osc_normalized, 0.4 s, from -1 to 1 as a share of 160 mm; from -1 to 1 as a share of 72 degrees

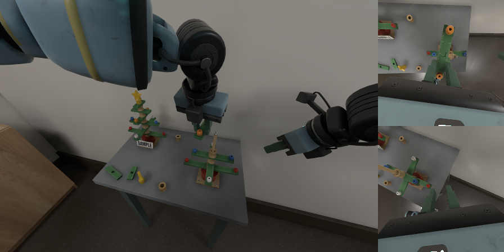R 464 -254 1015, 46 19 -87, 39 -92 0, 26. L 490 -39 1067, 24 -12 -96, -45 -89 0, 23. Base. Head 0 38. Camera 209 0 1298, 79 0 -62, 0 -100 0

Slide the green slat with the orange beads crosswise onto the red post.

[0.000, 0.000, 0.000, 0.000, 0.000, 0.000, 0.52, -0.109, -0.213, 0.044, 0.002, 0.000, 0.140, 0.99, 0.000, 0.000, 0.000, 0.000, 0.000]
